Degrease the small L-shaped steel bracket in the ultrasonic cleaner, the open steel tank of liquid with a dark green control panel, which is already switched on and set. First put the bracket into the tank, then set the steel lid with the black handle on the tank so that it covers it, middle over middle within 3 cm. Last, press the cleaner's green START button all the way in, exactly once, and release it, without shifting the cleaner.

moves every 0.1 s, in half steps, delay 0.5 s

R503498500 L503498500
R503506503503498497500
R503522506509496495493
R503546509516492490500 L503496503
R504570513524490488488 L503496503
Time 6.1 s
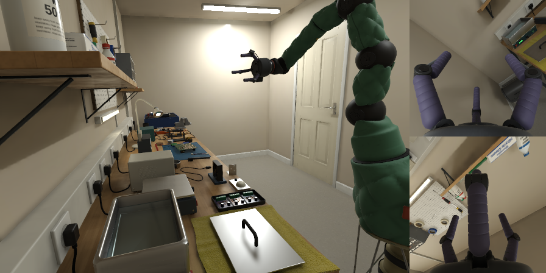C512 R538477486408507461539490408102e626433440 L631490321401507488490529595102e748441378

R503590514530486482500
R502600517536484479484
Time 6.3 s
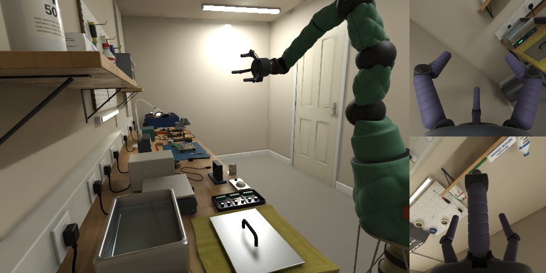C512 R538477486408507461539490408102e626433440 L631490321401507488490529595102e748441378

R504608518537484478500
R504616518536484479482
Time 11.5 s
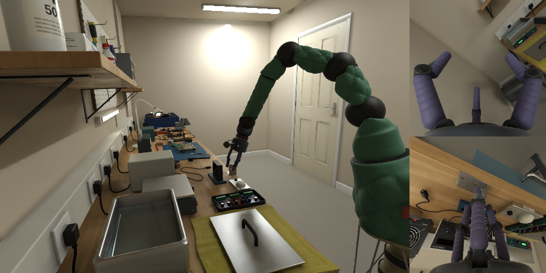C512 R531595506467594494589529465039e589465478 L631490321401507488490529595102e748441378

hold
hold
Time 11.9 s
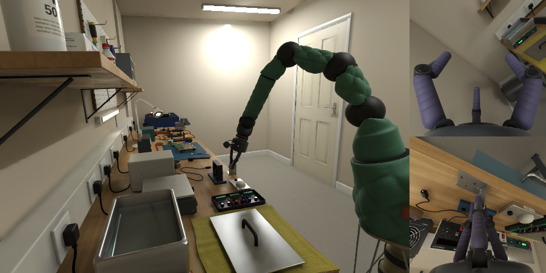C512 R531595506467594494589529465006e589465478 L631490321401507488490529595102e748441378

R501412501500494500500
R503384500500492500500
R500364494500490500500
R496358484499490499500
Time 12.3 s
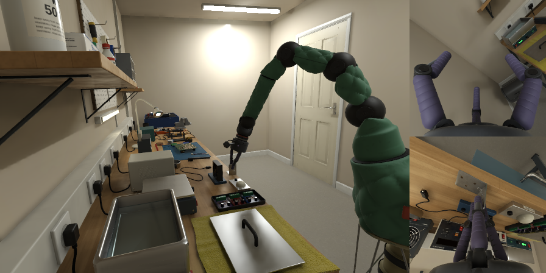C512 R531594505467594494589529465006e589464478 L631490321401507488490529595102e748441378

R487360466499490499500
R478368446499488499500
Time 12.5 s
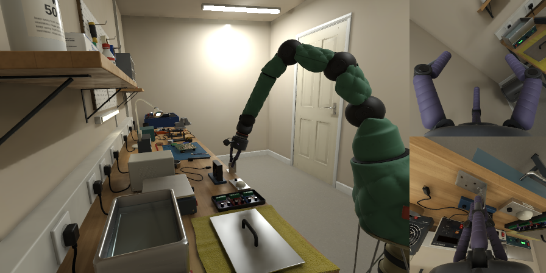C512 R531589505467594494589529466006e592461476 L631489321401507488490529595102e748441378

R466388422500488500500
R457412400500488500500
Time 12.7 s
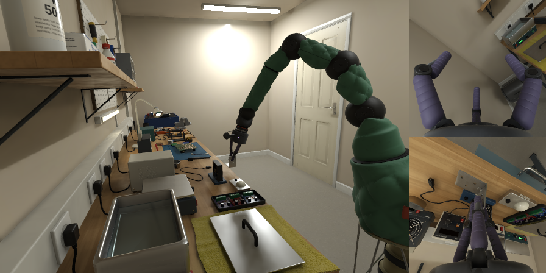C512 R531578505466594493590530469006e595455473 L631489321401507488490529595102e748441378

R449440383499488501500
R443462374499488501500
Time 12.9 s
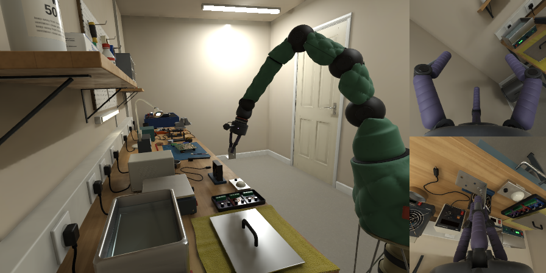C512 R530567503467594492591529471006e600449469 L631489321401507488490529595102e748441378

R440480369499490501500
R439490367499490501500
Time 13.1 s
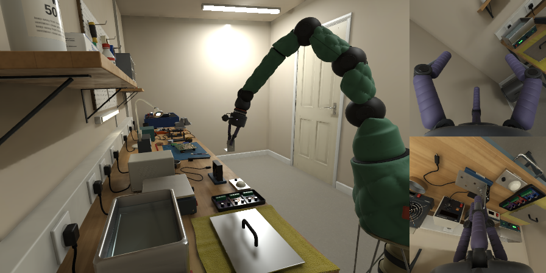C512 R528557498468594491592529474006e603445465 L631489321401507488490529595102e748441378

R440494366499490501500
R440496366499490501500
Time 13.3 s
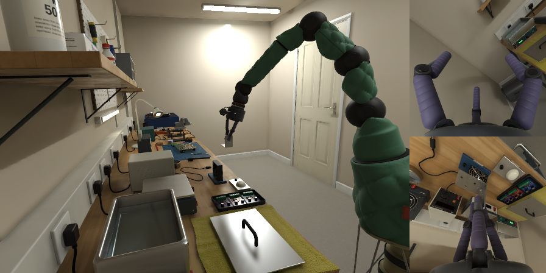C512 R524552489468594490593529477006e605442462 L631490321401507488490529595102e748441378

R440498366499490501500
R440498366499490501500
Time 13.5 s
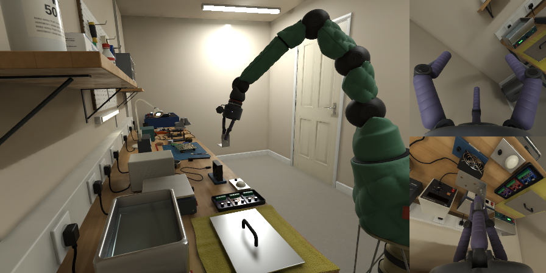C512 R519550478468594489594529480006e605442461 L631490321401507488490529595102e748441378

R440498366499492501500
R440496366499492501500
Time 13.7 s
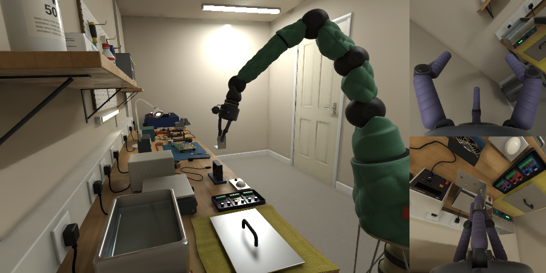C512 R513550468469594488594529483006e603443459 L631490321401507488490529595102e748441378

R440496366499490501500
R442496367499490501500
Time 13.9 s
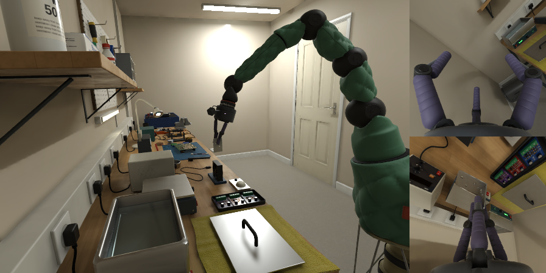C512 R508550457469594487595529485006e600444458 L631490321401507488490529595102e748441378

R440498366499490501500
R442498367499492501500
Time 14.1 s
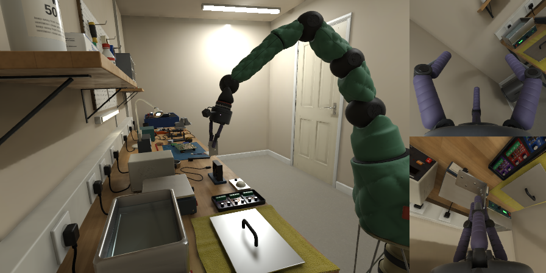C512 R503550446469594486595529488006e596446456 L631490321401507488490529595102e748441378

R440498366499490501500
R442496367499490501500
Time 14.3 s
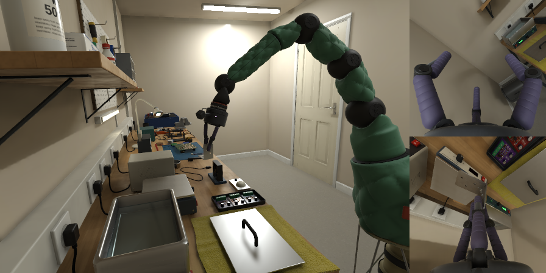C512 R498550435470594486595529490006e591448453 L631490321401507488490529595102e748441378

R440496366500490503500
R440498366500492503500
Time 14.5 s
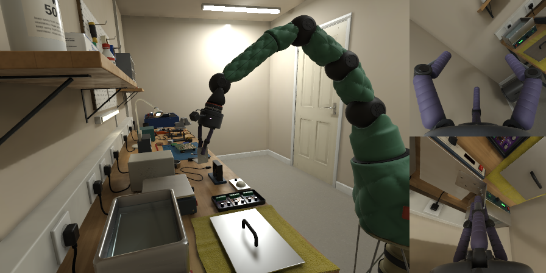C512 R493550424470594485595529492006e586451450 L631490321401507488490529595102e748441378

R440498366500492503500
R442498367499492501500
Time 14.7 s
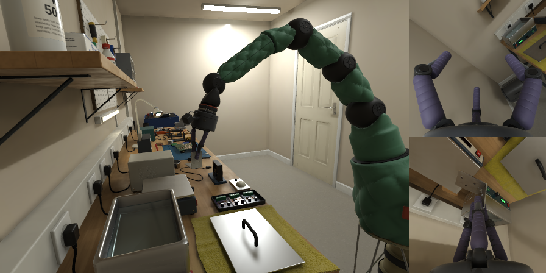C512 R488551413471594484596529495006e581455445 L631490321401507488490529595102e748441378

R445498370499490501500
R447496379499490501500
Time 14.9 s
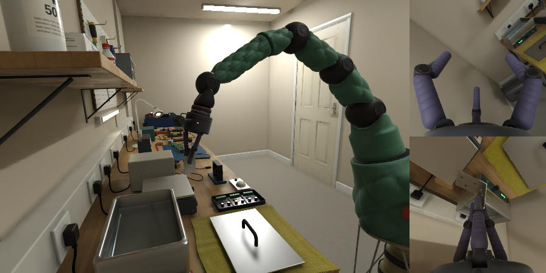C512 R483551402471594483596529498006e577459440 L631490321401507488490529595102e748441378

R457496400
R470496426499496501500
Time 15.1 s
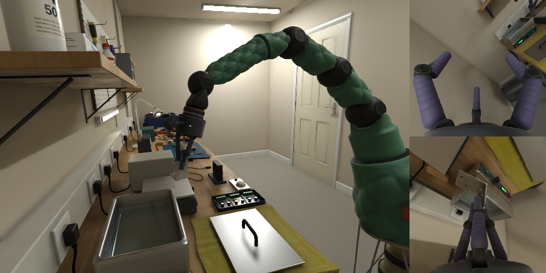C512 R477551391471594483596529500006e572465434 L631490321401507488490529595102e748441378

R484496457
R495494480499498501500
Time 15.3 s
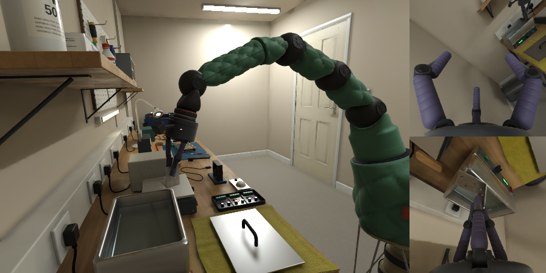C512 R472551380472594482596529502006e567472427 L631490321401507488490529595102e748441378

hold
hold
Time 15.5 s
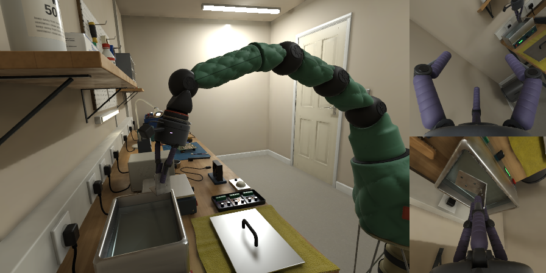C512 R468551371472594481596529505006e564480420 L631490321401507488490529595102e748441378

hold
R504498501
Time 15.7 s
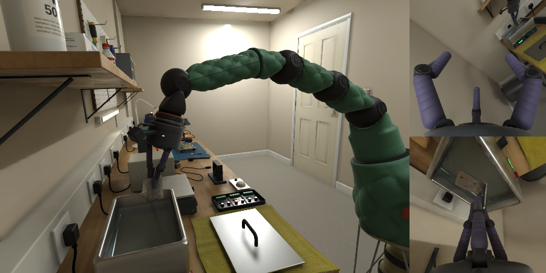C512 R466551366472594481596529505006e562485416 L630490321401507488490529595102e748441378

R504508501
R503526503500502500500
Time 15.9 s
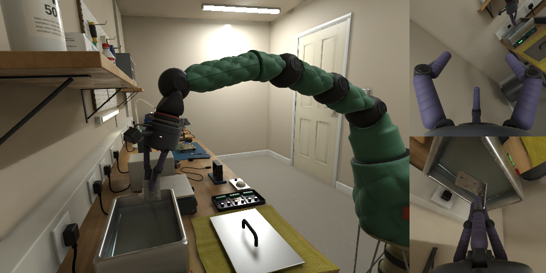C512 R466551366472594480595530505006e562486415 L631489321401507488490529595102e748441378

R501548501
R500568500
R500578500501502501500
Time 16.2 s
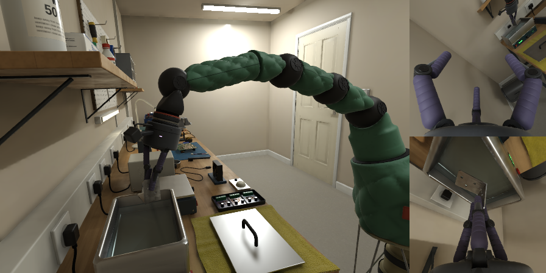C512 R466551365472594480595530506006e562486415 L631489321401507488490529595102e748441378

R501582501
R504574501
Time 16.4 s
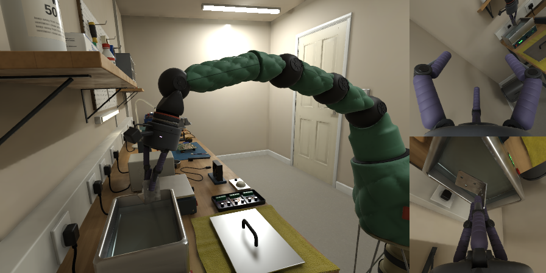C512 R466552365472594480595529506006e562486415 L631490321401507488490529595102e748441378

R504558501
R504542501
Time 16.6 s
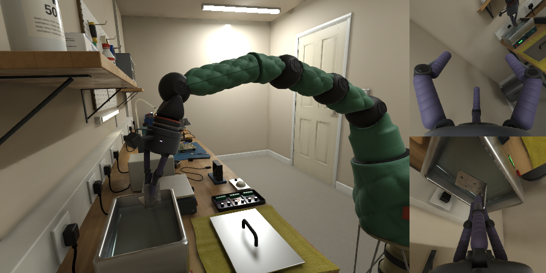C512 R465556366472594480596529505006e561488415 L631489321401507488490529595102e748441378

R504528501
R504516501
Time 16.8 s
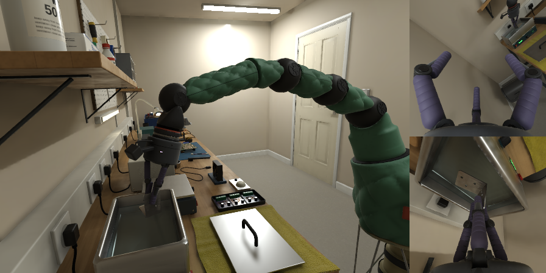C512 R465563365472594481596529505006e560491415 L630490321401507488490529595102e748441378

hold
R503500500
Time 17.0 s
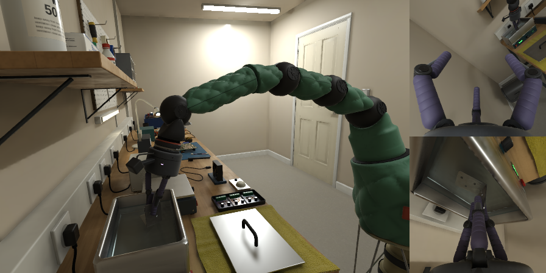C512 R465570365472594481595530504006e559493414 L631490321401507488490529595102e748441378

hold
hold
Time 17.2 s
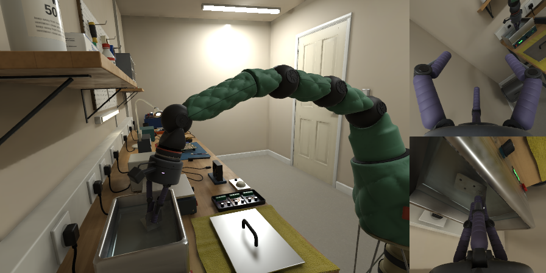C512 R465574366472594481595530504006e559495414 L631490321401507488490529595102e748441378

R503498500500500500528
hold
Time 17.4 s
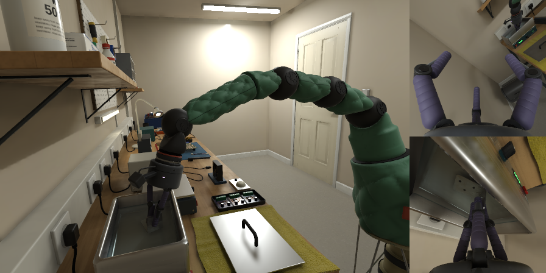C512 R465575366472594481595530504006e559495414 L631490321401507488490529595102e748441378

hold
hold
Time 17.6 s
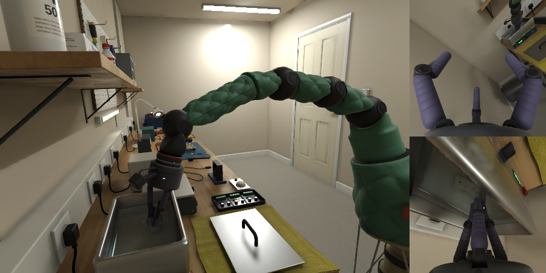C512 R465575366472594481595530504006e559495414 L631489321401507488490529595102e748441378

hold
hold
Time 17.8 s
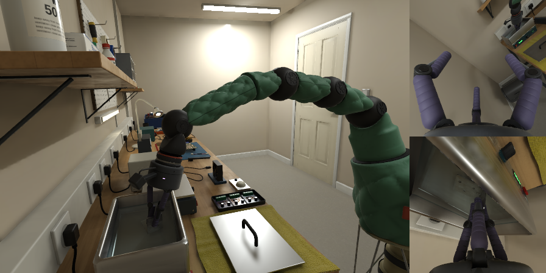C512 R465575366472594481595530504006e559495414 L631489321401507488490529595102e748441378

hold
hold
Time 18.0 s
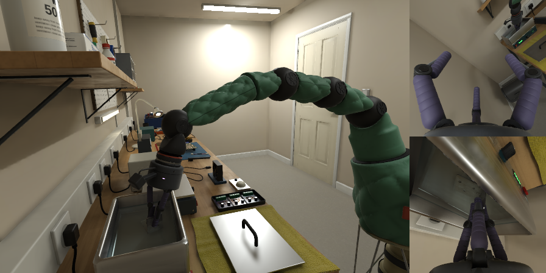C512 R465575366472594481595529504006e559495414 L631490321401507488490529595102e748441378

R504492501
R506478503501494501500
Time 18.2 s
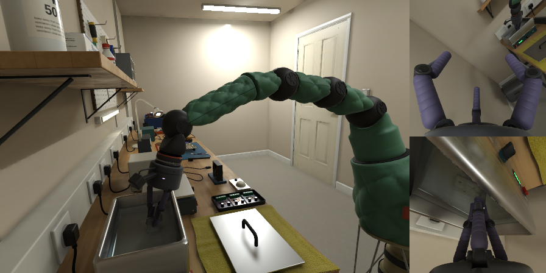C512 R465576365472594481596529504020e559496414 L631490321401507488490529595102e748441378

R508460506506488503500
R515432507511478506500
